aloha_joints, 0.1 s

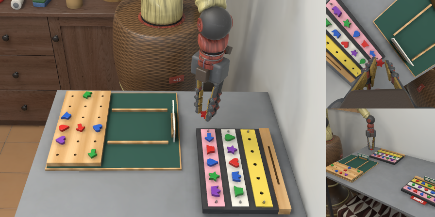R joints 7 13 33 91 -1 43 50, 580 -69 108, -1 -1 -100, -83 -55 2, 28. Torso joints 268. Base. Camera 1393 -511 871, -72 28 -64, 35 94 1
[0.121, 0.223, 0.581, 1.587, -0.017, 0.755, 0.877, 0.21, 0.268, 0.000, 0.000, 0.000]

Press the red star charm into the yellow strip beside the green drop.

[0.039, 0.289, 0.557, 1.511, -0.005, 0.785, 0.951, 0.14, 0.268, 0.000, 0.000, 0.000]
